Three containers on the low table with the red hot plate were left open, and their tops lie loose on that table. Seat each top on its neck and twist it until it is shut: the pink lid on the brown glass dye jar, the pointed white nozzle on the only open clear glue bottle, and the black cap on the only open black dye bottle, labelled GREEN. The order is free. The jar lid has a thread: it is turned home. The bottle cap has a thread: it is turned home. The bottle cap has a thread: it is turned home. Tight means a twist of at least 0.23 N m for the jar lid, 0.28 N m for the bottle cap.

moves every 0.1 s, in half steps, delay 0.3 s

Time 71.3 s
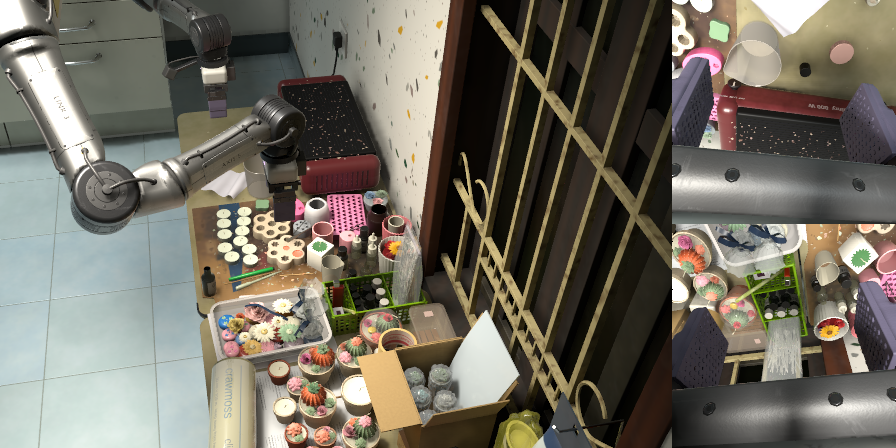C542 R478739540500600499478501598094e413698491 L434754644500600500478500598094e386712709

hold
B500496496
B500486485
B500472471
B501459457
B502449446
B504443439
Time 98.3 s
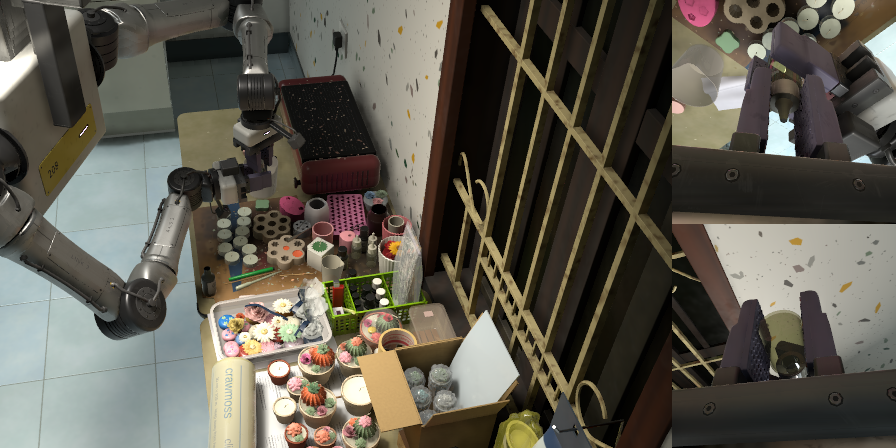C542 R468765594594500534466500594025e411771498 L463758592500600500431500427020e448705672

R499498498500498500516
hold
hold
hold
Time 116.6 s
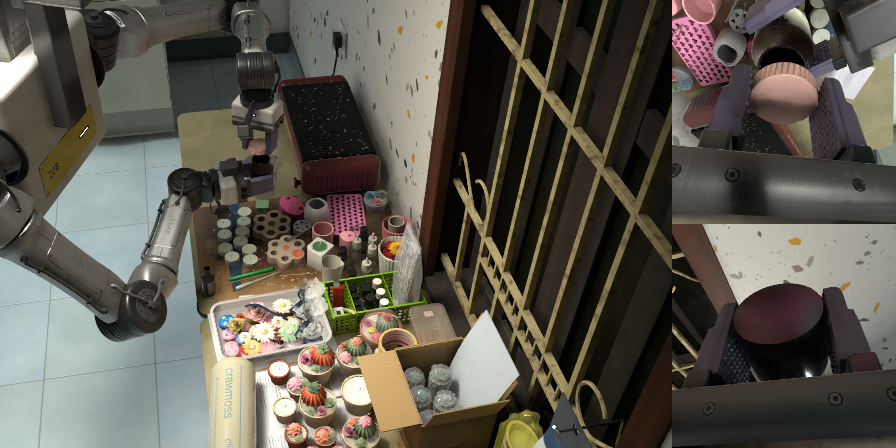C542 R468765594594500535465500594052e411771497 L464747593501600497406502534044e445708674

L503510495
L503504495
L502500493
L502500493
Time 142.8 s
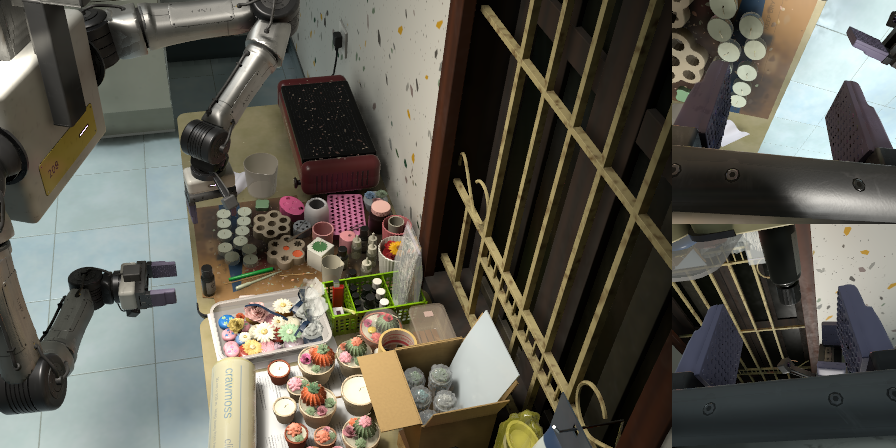C542 R420805548599500515485500599070e373782463 L441769563500600500406500465070e471686630

hold
hold
hold
hold
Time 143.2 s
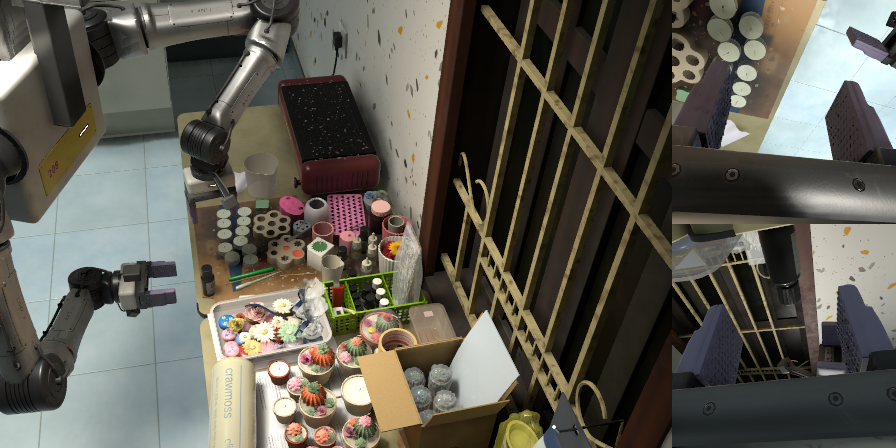C542 R420805548599500515485500599070e373782463 L441769563500600500406500465070e471686630

hold
hold
hold
hold
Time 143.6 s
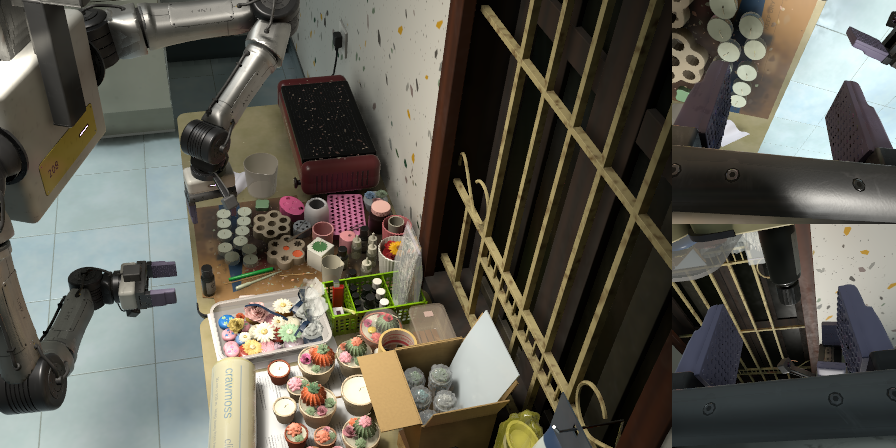C542 R420805548599500515485500599070e373782463 L441769563500600500406500465070e471686630

done
